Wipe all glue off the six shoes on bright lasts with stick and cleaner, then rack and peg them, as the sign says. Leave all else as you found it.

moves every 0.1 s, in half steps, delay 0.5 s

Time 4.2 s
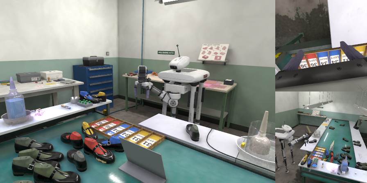C514 R510600606500600500581500441110e517584685

hold
R500496500
R500488500e500488500
R500478500e500476500
R500466500e499464502
R500458500e500458500
R500446500e501452496
R500444500e503452497
R500454500e501456498
R500460500e499458502
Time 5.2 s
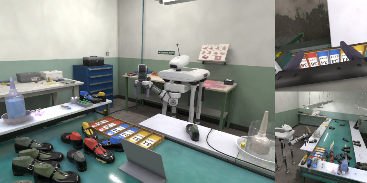C514 R510597606500600500581500441110e517581685

R500460500e499458502
R500456500e500456500
R500454500e500456500
R500454500e500454500
R500454500e500454500
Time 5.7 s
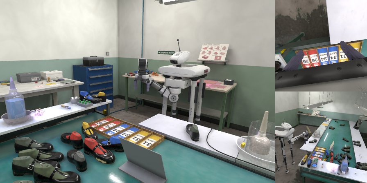C514 R510584606500600500581500441110e518569684

R500456500e500456500
R500456500e500458500
R500458500e500458500
R500460500e500458500
R500460500e500458500
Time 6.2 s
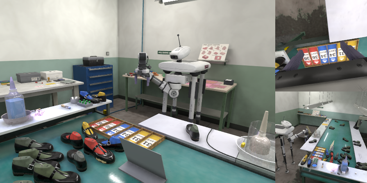C514 R510573606500600500581500441110e518558684

R500460500e500460500
R500460500e500460500
R500462500e499460502
R500466500e497462503
R500476500e496468505
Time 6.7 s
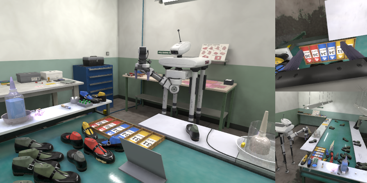C514 R510562606500600500581500441110e518547684

R500488500
hold
hold
hold
R500498500
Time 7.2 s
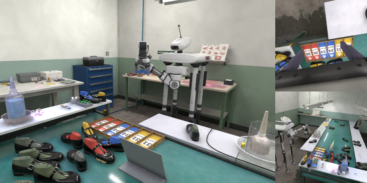C514 R510552606500600500581500441110e517536684

hold
R500498500
R506494500498502495500
R516488502495506485500
R526480504492508476500
R537470505489510466500
R547458507488512459500e498508512
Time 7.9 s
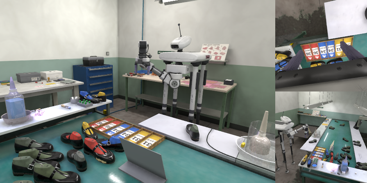C514 R510551606500600500581500441110e517534685

R551442513487514450500e499508515
R554424520487514444500e496510516
R553408529487512437500e494516515
R551394540489508434500e494516517
R544382555490504430500e494520517
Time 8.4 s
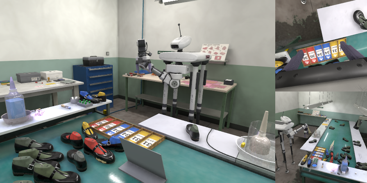C514 R515547606516599495576484437110e516536686

R533372570493500429500e494520517
R522370585492494431500e492522516
R508370597493488433500e494518517
R496378607493484440500e496518518
R485392614494480447500e496518516
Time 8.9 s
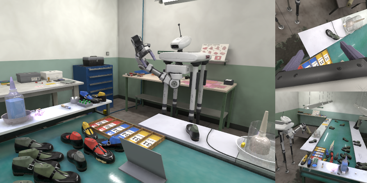C514 R529527612559578479551444434110e516539690

R479408614494478453500e496518516
R474424608496476460500e496516511
R475440595495478468500e496514509
R477456579496482477500e498510506
R482472559496486483500e500508506
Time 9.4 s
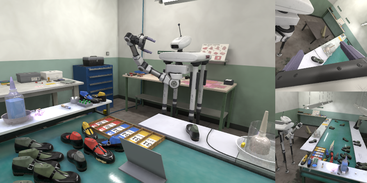C514 R534494634593530480513420441110e515543695

R489486534497492490500
R495494513500496496500
hold
hold
hold
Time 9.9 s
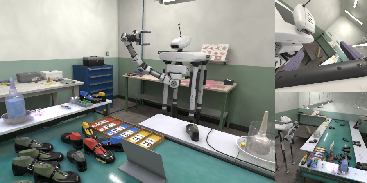C514 R528476660600498496497416446110e514547698

R503498499
R510496497501496503500
R523492496505490504500e494498481
R534488494508486507500e491500467
R544486495508482512500e490498453
R554484499510478514500e491494443
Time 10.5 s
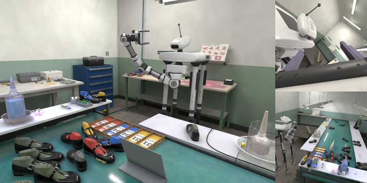C514 R527474665600494500495415447110e514547698

R562484506511474517500e491492433
R565484514512472519500e494492425
R566488525511470523500e497490416
R563492537508468524500e502492409
R557498547505470526500e508492405
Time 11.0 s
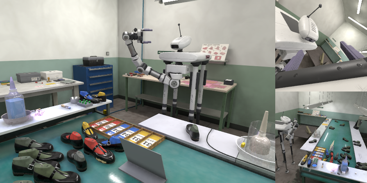C514 R533471664600499509504418443110e512547692

R547506556504470525500e513494402
R531514565504472525500e518494400
R515520568502474524500e527494399
R500530568499476521500e531496401
R484538566496476518500e539498401
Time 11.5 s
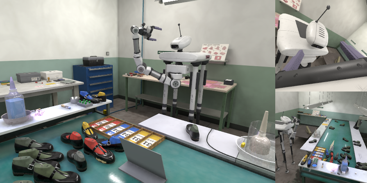C514 R550468668593515535534427441110e511544672

R469544559497478514500e541498408
R458548550496480511500e545498414
R451550539496482509500e547498421
R446552529497484507500e551498427
R444552518499484504500e547500437
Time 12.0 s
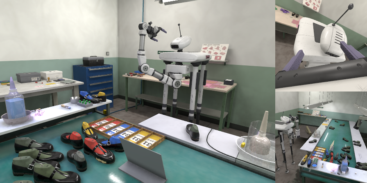C514 R557472684577533555562439451110e516543647

R447548510497486501500e546500447
R452542503499488502500e540498455
R460536500499490502500e535498464
R469528497500492500500e528500472
R480522497500494500500e520500482
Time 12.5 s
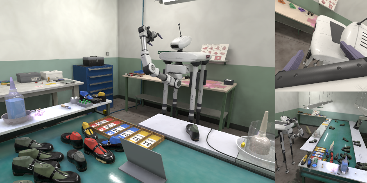C514 R547484697563542566575444464110e528542626

R488512498e512500490
R496504499
hold
hold
hold
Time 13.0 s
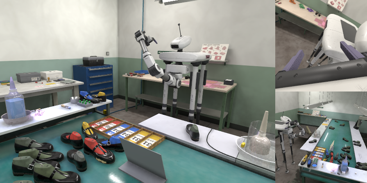C514 R536495698556542571578444472110e537542615

R499506504497500501500
R498530523491502507500
R496572552480506518500
R492620578469510531500e472498530
R494660590459516542500e463496542
R497688587452526553500e458494550
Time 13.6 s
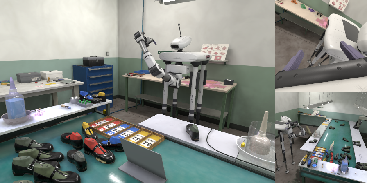C514 R534496698555543572579444473110e539542613

R500700573450536560500e458492555
R502696552450542565500e461492558
R501676530455546562500e466492558
R500646517462546556500e472492551
R499610508471542544500e478494543
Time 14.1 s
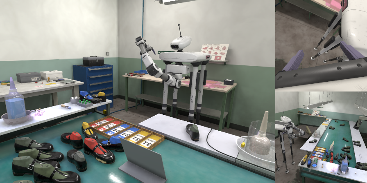C514 R533519712548566557587456477110e533542619

R499572502480532531500e485496533
R500538500489518517500e491498518
hold
hold
R500500500500500500500
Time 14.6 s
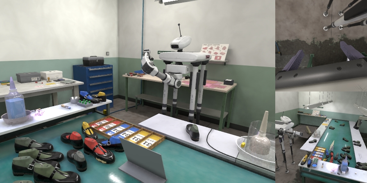C514 R534566724514598511588492454110e524540633

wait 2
B501498502
B503494506
B506489510
B508485513
B510482517
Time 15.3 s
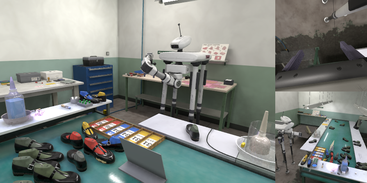C514 R534576725500600500581500441110e522540638

B512478520
B515475524
B517471526
B518468529
B519466532
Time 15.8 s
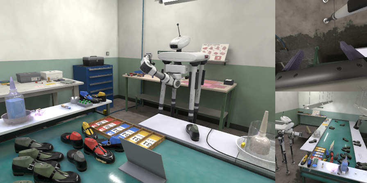C514 R529576723500600500582500443110e519540636

B521464535
B523461537
B524459538
B525457540
B526456541
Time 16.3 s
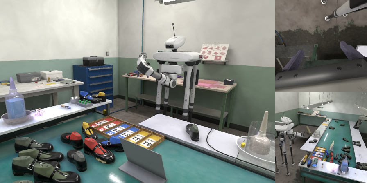C514 R514576716500600500587500450110e512540628

B526455543
B527455543
B527454543
B527454543
B526454543
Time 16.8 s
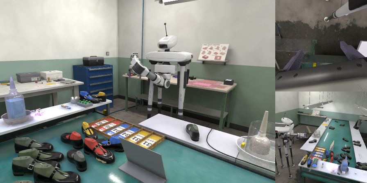C514 R493576702500600500593500462110e502540615

B526455542
B526457541
B525458540
B524460538
B522461536
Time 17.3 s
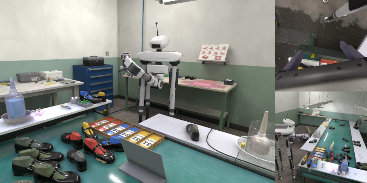C514 R472576685500600500597500476110e493540598

B521464533
B519467531
B517470529
B515472526
B514475523
